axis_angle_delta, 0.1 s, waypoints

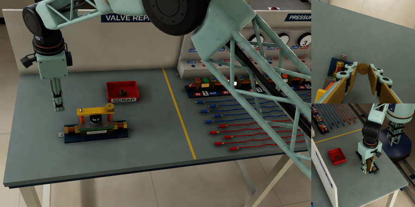R 779 662 95, 1 1 -100, 99 13 1, 31. Camera 5 567 876, 66 -23 -71, -21 -97 12

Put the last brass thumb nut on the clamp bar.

position: -1.1 -1.1 2.7; rotation: -0.02 0.02 1.00 20.0; gripper: 0.0
